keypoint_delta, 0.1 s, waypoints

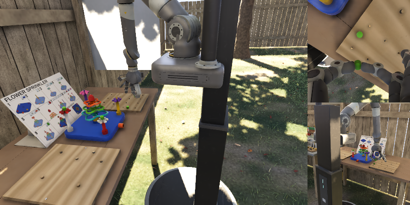R -147 482 1119, -2 100 3, -43 -4 90, 10, tips 0 -20 157, 30 103 172, 0 14 159, -30 103 172. Base. Camera 559, -2 43 90, 100 5 0

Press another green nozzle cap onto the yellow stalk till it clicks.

R489471486496500509505501490t500518489i500494503m500471480r500494503 B500500500
